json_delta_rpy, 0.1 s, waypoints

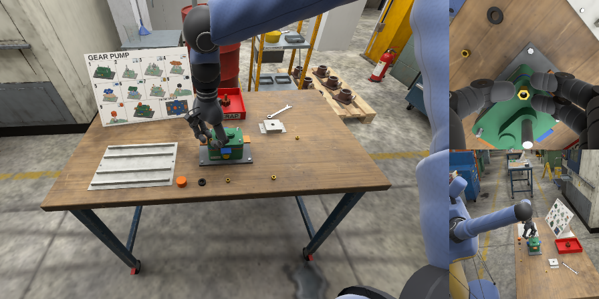R 660 -82 98, 1 1 -100, 85 52 1, 17, tips 0 -22 159, 15 16 159, -15 19 161. Base. Head -12 45. Camera 136 -22 586, 69 -15 -71, -21 -98 0

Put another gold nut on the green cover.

{"arm": {"position": {"x": -0.5, "y": 0.3, "z": 10.6}, "rotation": {"roll": -0.1, "pitch": 0.1, "yaw": 0.2}, "grip": 0.15, "thumb": {"thumb_x": 0.0, "thumb_y": -2.3, "thumb_z": -0.1}, "index": {"index_x": 0.0, "index_y": 4.9, "index_z": 0.5}, "middle": {"middle_x": 0.0, "middle_y": 3.0, "middle_z": 0.0}}, "head": {"pan": 0.4, "tilt": -0.1}}
